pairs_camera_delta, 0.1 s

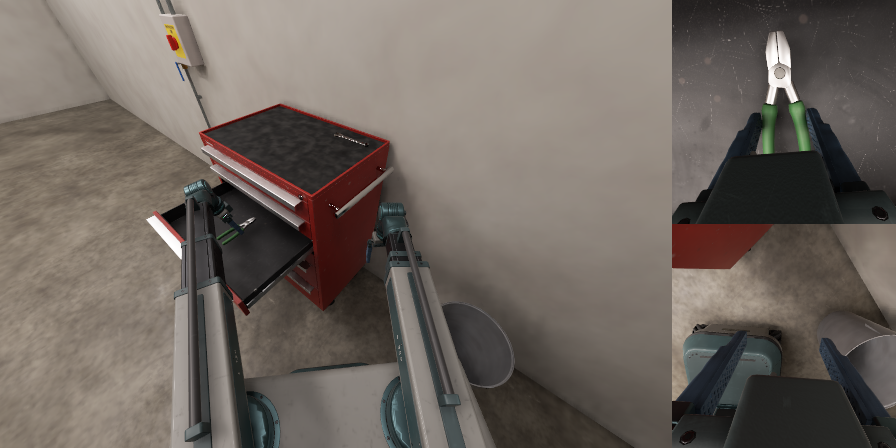R 166 130 843, 1 68 73, 100 -7 6, 80. L -415 19 938, 16 53 83, 77 46 -44, 49. Camera 1399, 0 -69 -73

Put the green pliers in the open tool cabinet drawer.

R: position x=+0 y=+0 z=+0 | L: position x=+15 y=-13 z=+12 rotation rx=+0.0 ry=-0.1 rz=+0.0 grip=-10
